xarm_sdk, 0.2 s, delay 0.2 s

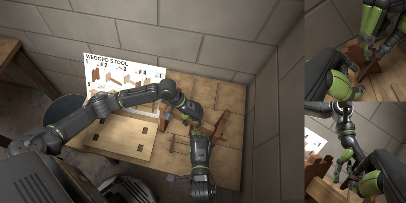R 484 -94 255, 53 48 -70, 59 38 71, 0, tips 15 38 124, 16 57 125, 6 45 63, -10 42 56, -22 41 51. L 533 -64 213, -10 -17 -98, -51 85 -10, 19, tips 15 -23 125, 15 -71 126, 6 -43 74, -10 -40 66, -21 -39 60. Base. Camera 203 -159 1036, 33 32 -89, 67 -74 -2
right.set_servo_cartesian([484.2, -94.4, 254.5, 134.3, -4.6, 127.8])
right.set_gripper_position(0)
right.move_thumb(14.7, 37.7, 124.1)
right.move_index(16.0, 56.8, 125.0)
right.move_middle(6.4, 45.1, 63.2)
right.move_ring(-10.3, 42.3, 55.9)
right.move_little(-21.8, 41.4, 51.1)
left.set_servo_cartesian([533.4, -63.7, 213.0, -174.3, -10.0, -149.9])
left.set_gripper_position(172)
left.move_thumb(15.3, -23.0, 124.6)
left.move_index(14.8, -71.3, 125.7)
left.move_middle(6.3, -43.4, 73.8)
left.move_ring(-9.8, -40.3, 65.9)
left.move_little(-21.1, -39.1, 59.7)
base.move(0.0, 0.0, 0.0)

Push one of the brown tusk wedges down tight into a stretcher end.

right.set_servo_cartesian([513.9, -71.0, 271.4, 139.9, -6.8, 125.0])
right.move_thumb(18.7, 57.5, 117.0)
right.move_index(19.8, 39.0, 117.2)
right.move_middle(6.4, 44.8, 63.5)
right.move_ring(-10.6, 42.4, 55.6)
right.move_little(-21.3, 41.3, 51.2)
left.set_servo_cartesian([554.1, -26.3, 258.7, -175.1, -9.9, -153.1])
left.set_gripper_position(173)
left.move_thumb(15.4, -22.6, 124.7)
left.move_index(15.1, -70.8, 125.8)
left.move_middle(6.3, -43.6, 74.1)
left.move_ring(-9.9, -40.2, 66.0)
left.move_little(-20.7, -39.2, 59.2)
